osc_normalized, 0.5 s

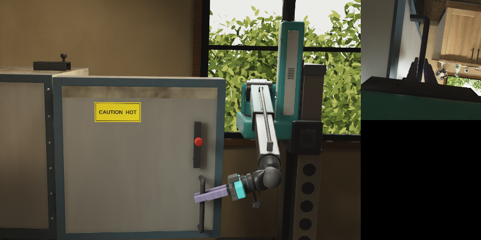R 388 831 899, 95 -4 -31, 5 100 1, 18. Camera 440 2307 1425, 1 -99 -16, -100 -1 2

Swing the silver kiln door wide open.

[0.008, 0.061, 0.000, -0.002, -0.005, 0.021, 0.81]
